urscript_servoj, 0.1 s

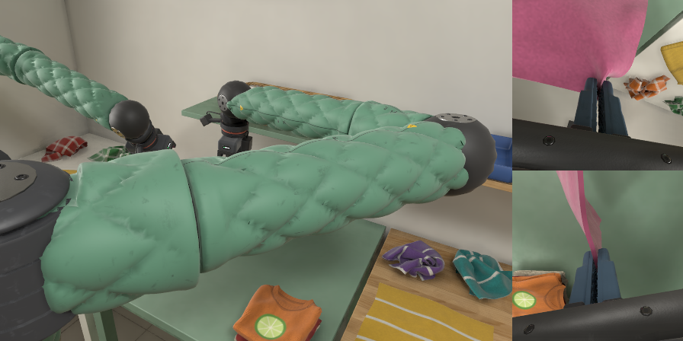R joints 90 38 -95 112 -93 80 -31, 712 -59 1083, 4 8 -100, 97 25 6, 3. L joints 95 44 -107 133 -132 84 110, 659 123 1082, 57 8 -82, -23 97 -7, 4. Torso joints 796. Base. Camera -31 -546 1558, 77 43 -46, 50 -87 3
servoj([1.5666, 0.6601, -1.6596, 1.9514, -1.6290, 1.3947, -0.5335]) # right
rq_move(248) # right
servoj([1.6606, 0.7651, -1.8760, 2.3172, -2.3106, 1.4626, 1.9186]) # left
rq_move(245) # left
set_torso([0.796])
set_base([0.000, 0.000, 0.0000])

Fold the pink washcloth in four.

servoj([1.5547, 0.6512, -1.6661, 1.9360, -1.6535, 1.3806, -0.5374]) # right
rq_move(255) # right
servoj([1.6454, 0.7640, -1.8836, 2.2952, -2.3325, 1.4504, 1.9092]) # left
rq_move(255) # left
